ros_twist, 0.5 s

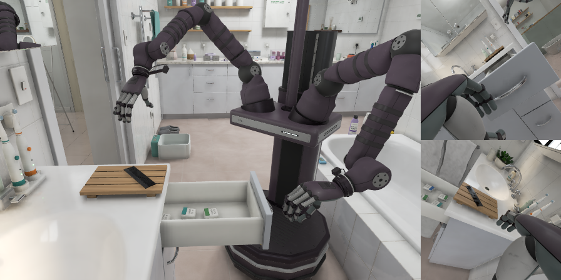R 657 -278 254, 0 0 -100, 89 45 0, 114, tips 15 -48 120, 21 134 123, 4 134 123, -13 134 119, -31 134 100. L 548 326 45, 38 -32 -87, -66 56 -50, 36, tips 15 -16 140, 21 -67 141, 4 -67 141, -13 -68 136, -28 -70 121. Camera 1197 576 564, -68 -62 -39, -67 74 0

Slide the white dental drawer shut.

right_twist: {linear: {x: 0.000, y: -0.001, z: 0.000}, angular: {x: 0.00, y: 0.00, z: 0.00}}
right_gripper: {position: 0.114}
right_thumb: {thumb_x: 0.000, thumb_y: 0.000, thumb_z: 0.000}
right_index: {index_x: 0.000, index_y: 0.000, index_z: 0.000}
right_middle: {middle_x: 0.000, middle_y: 0.000, middle_z: 0.000}
right_ring: {ring_x: 0.000, ring_y: 0.000, ring_z: 0.000}
right_little: {little_x: 0.000, little_y: 0.000, little_z: 0.000}
left_twist: {linear: {x: 0.000, y: 0.000, z: 0.000}, angular: {x: 0.00, y: 0.00, z: 0.00}}
left_gripper: {position: 0.036}
left_thumb: {thumb_x: 0.000, thumb_y: 0.000, thumb_z: 0.000}
left_index: {index_x: 0.000, index_y: 0.000, index_z: 0.000}
left_middle: {middle_x: 0.000, middle_y: 0.000, middle_z: 0.000}
left_ring: {ring_x: 0.000, ring_y: 0.000, ring_z: 0.000}
left_little: {little_x: 0.000, little_y: 0.000, little_z: 0.000}
